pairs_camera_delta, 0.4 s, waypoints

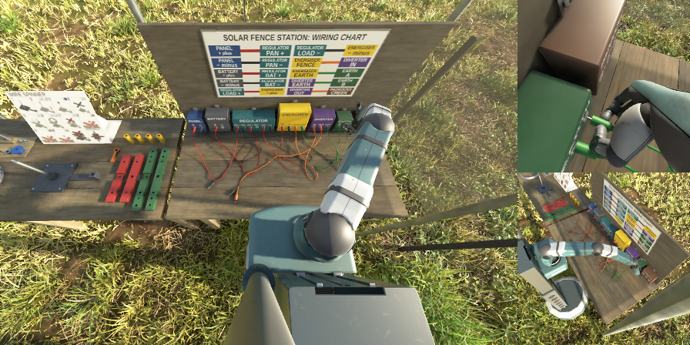R 519 -254 1050, -43 -4 90, 85 33 41, 1, tips 19 34 106, 19 57 107, 7 45 63. Base. Head 0 64. Camera 896, 0 -44 -90

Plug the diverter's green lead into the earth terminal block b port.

position x=+3 y=-14 z=+5 rotation rx=+0.5 ry=-0.3 rz=-0.4 grip=-1 thumb thumb_x=+4 thumb_y=+22 thumb_z=-13 index index_x=+4 index_y=-19 index_z=-14 middle middle_x=+0 middle_y=+0 middle_z=+0 | base forward=+0 left=+0 turn_left=+0.0
